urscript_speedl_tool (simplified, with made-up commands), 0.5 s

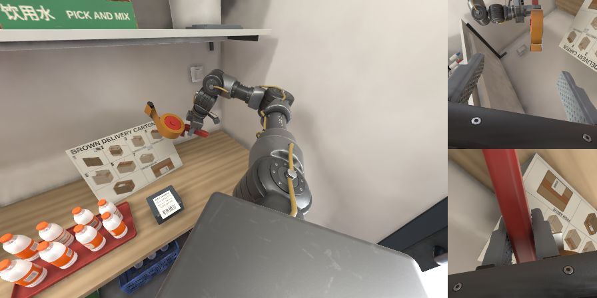R -168 401 660, -47 86 22, 9 29 -95, 22. L -477 196 139, 56 22 80, -70 64 31, 84. Base. Head -68 38. Camera 661, 0 61 79, 100 0 0

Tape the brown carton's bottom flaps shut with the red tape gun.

right: speedl(in_tool([-0.230, 0.000, -0.094, 0.55, -0.41, -0.95]), a=5)
right: rq_move(255)
left: speedl(in_tool([0.000, 0.000, 0.000, 0.00, 0.00, 0.00]), a=5)
left: rq_move(61)
set_base([0.000, 0.000, 0.000])
set_head([0.00, 0.00])
